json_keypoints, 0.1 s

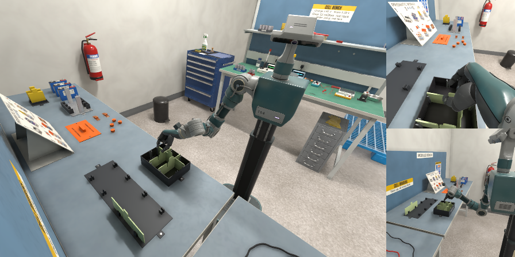R 465 -373 121, 53 -20 -83, -24 -97 8, 15, tips 15 26 124, 15 69 125, 6 43 70, -10 41 63, -21 40 56. Base. Camera 962 123 720, -70 -44 -56, -58 81 8
{"arm": {"points": [401.8, -348.9, 220.0, 469.4, -355.9, 119.6, 461.1, -389.5, 122.3], "thumb": [15.1, 26.1, 124.2], "index": [15.1, 68.6, 125.0], "middle": [6.2, 43.0, 69.5], "ring": [-10.0, 40.5, 63.0], "little": [-21.5, 39.7, 56.1]}, "base": [0.0, 0.0, 0.000]}

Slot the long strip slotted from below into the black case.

{"arm": {"points": [436.2, -337.4, 231.7, 494.6, -346.1, 126.0, 490.7, -377.8, 131.4], "thumb": [15.2, 27.0, 124.0], "index": [15.5, 66.4, 124.6], "middle": [6.2, 42.6, 72.5], "ring": [-10.0, 40.7, 64.5], "little": [-20.7, 38.6, 58.2]}}
